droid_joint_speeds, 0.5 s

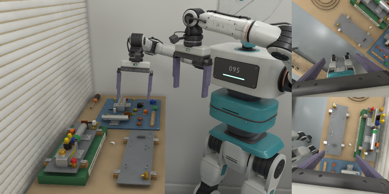R joints 109 78 -89 117 100 -94 -7, 407 -345 210, 18 9 -98, 72 -69 7, 128. L joints 124 5 -88 82 123 -98 81, 371 -42 324, 0 0 -100, 0 -100 0, 128. Torso joints 396. Base. Camera 1098 562 664, -60 -71 -37, -76 65 0

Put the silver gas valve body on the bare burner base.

[0.07, -0.10, -0.16, -0.06, 0.07, -0.23, -0.03, 0.00, 0.00, 0.00, 0.00, 0.00, 0.00, 0.00, 0.00, 0.00, 0.002, 0.000, 0.000, 0.000]
